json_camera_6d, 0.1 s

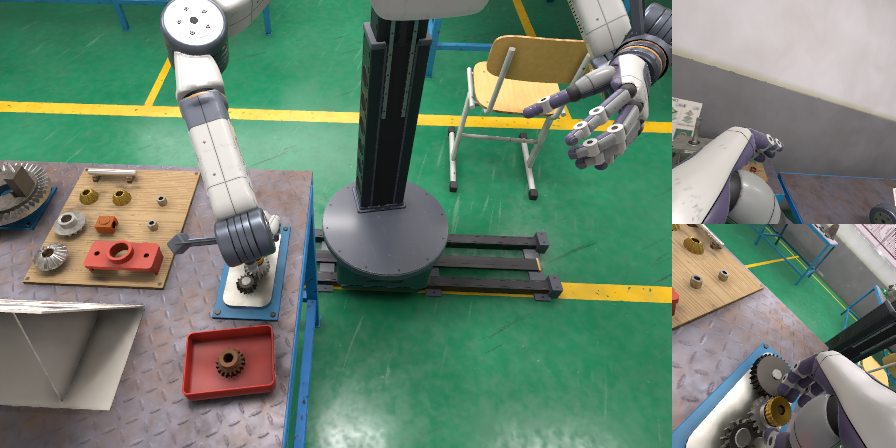R -154 60 863, 0 62 78, -11 -78 62, 38, tips 15 20 124, 21 73 125, 4 73 125, -13 74 122, -28 75 109. L 266 -121 563, -87 45 20, -6 -50 86, 96, tips 15 12 123, 21 -106 124, 4 -106 125, -13 -107 122, -28 -104 102. Base. Camera 1547, 0 -63 -78
{"right": {"position": [-0.154, 0.060, 0.863], "rotation": [-0.994, 0.086, -0.068, -0.110, -0.779, 0.617], "gripper": 0.038, "thumb": [0.015, 0.020, 0.124], "index": [0.021, 0.073, 0.125], "middle": [0.004, 0.073, 0.125], "ring": [-0.013, 0.074, 0.122], "little": [-0.028, 0.075, 0.109]}, "left": {"position": [0.266, -0.121, 0.563], "rotation": [-0.492, -0.736, -0.465, -0.063, -0.502, 0.862], "gripper": 0.096, "thumb": [0.015, 0.012, 0.123], "index": [0.021, -0.106, 0.124], "middle": [0.004, -0.106, 0.125], "ring": [-0.013, -0.107, 0.122], "little": [-0.028, -0.104, 0.102]}, "base": [0.000, 0.000, 0.000]}

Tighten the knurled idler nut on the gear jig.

{"right": {"position": [-0.155, 0.059, 0.864], "rotation": [-0.994, 0.083, -0.070, -0.108, -0.779, 0.618], "gripper": 0.028, "thumb": [0.015, 0.026, 0.124], "index": [0.021, 0.069, 0.125], "middle": [0.004, 0.067, 0.125], "ring": [-0.013, 0.068, 0.122], "little": [-0.028, 0.070, 0.109]}, "left": {"position": [0.266, -0.121, 0.563], "rotation": [-0.492, -0.736, -0.465, -0.063, -0.502, 0.862], "gripper": 0.096, "thumb": [0.015, 0.012, 0.123], "index": [0.021, -0.106, 0.124], "middle": [0.004, -0.106, 0.125], "ring": [-0.013, -0.107, 0.122], "little": [-0.028, -0.104, 0.102]}, "base": [0.000, 0.000, 0.000]}
